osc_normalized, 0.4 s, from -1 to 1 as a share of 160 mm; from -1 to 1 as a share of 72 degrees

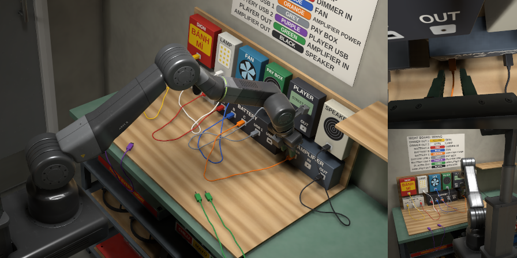R 794 -240 96, 40 1 -92, 1 -100 -1, 28. Base. Camera -456 -1138 1357, 53 58 -63, 77 -63 7

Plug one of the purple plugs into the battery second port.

[-0.301, 0.129, 0.512, 0.000, -0.004, 0.037, 0.49, 0.000, 0.000, 0.000]
